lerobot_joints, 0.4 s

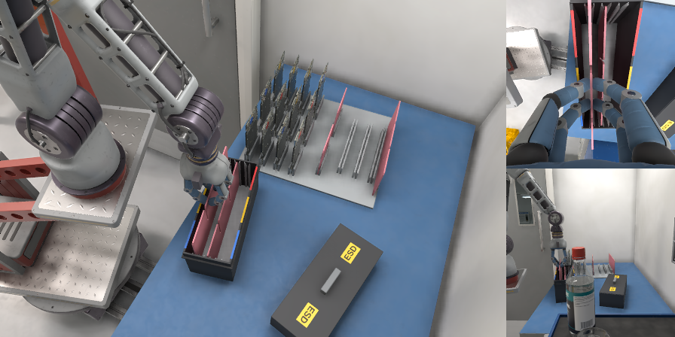R joints 12 5 140 1 35 -7, 608 -63 167, 0 1 -100, 100 -9 0, 0, tips 18 -5 147, 18 8 146, -18 8 146, -18 -5 146. Torso joints 384. Base. Camera 763 -469 916, -8 54 -84, 99 14 0
{"j1.pos": 11.6, "j2.pos": 4.6, "j3.pos": 140.3, "j4.pos": 0.8, "j5.pos": 35.1, "j6.pos": -7.2, "grip.pos": 0, "thumb_x.pos": 18.5, "thumb_y.pos": -5.3, "thumb_z.pos": 146.6, "index_x.pos": 18.4, "index_y.pos": 8.0, "index_z.pos": 146.0, "middle_x.pos": -18.4, "middle_y.pos": 7.9, "middle_z.pos": 146.3, "ring_x.pos": -18.4, "ring_y.pos": -5.5, "ring_z.pos": 146.5, "t1.pos": 383.8, "forward.pos": 0.0, "left.pos": 0.0, "turn_left.pos": 0.0}

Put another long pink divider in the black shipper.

{"j1.pos": 11.6, "j2.pos": 10.2, "j3.pos": 142.5, "j4.pos": 1.0, "j5.pos": 27.2, "j6.pos": -7.5, "grip.pos": 0, "thumb_x.pos": 18.5, "thumb_y.pos": 9.3, "thumb_z.pos": 139.0, "index_x.pos": 18.4, "index_y.pos": -10.5, "index_z.pos": 136.6, "middle_x.pos": -18.4, "middle_y.pos": -12.5, "middle_z.pos": 135.7, "ring_x.pos": -18.4, "ring_y.pos": 13.4, "ring_z.pos": 136.1, "t1.pos": 383.8, "forward.pos": 0.0, "left.pos": 0.0, "turn_left.pos": 0.0}
